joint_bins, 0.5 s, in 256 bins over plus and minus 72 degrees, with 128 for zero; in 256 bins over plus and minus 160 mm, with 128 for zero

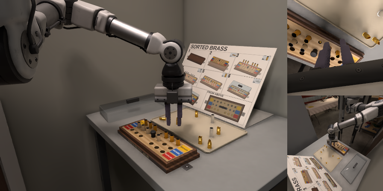R joints -39 106 109 119 84 66 -96, 648 -119 70, 0 0 -100, 34 -94 0, 22. Torso joints 665. Base. Camera 73 -390 374, 79 52 -32, 53 -84 -6

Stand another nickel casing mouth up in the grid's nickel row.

150 120 128 85 120 136 149 52 128 128 128 128
